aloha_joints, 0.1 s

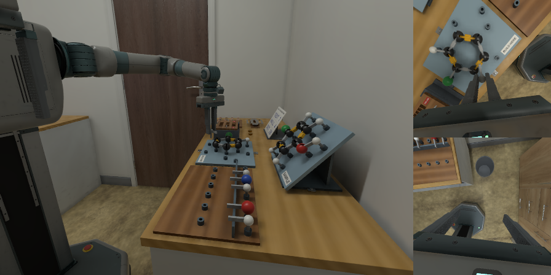R joints 122 41 -104 126 -66 83 -99, 453 -172 288, 0 0 -100, 0 -100 0, 128. L joints 94 84 -103 108 87 -81 -4, 467 558 89, 0 0 -100, -48 -88 0, 20. Torso joints 656. Base. Camera 834 -285 337, -40 87 -29, 91 42 -2
[1.639, 1.465, -1.794, 1.886, 1.523, -1.421, -0.077, 0.16, 2.123, 0.723, -1.808, 2.207, -1.159, 1.447, -1.732, 1.00, 0.656, 0.000, 0.000, 0.000]

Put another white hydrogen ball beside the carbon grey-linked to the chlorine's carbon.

[1.600, 1.516, -1.807, 1.870, 1.497, -1.376, 0.061, 0.13, 2.122, 0.724, -1.808, 2.206, -1.160, 1.448, -1.734, 1.00, 0.656, 0.000, 0.000, 0.000]
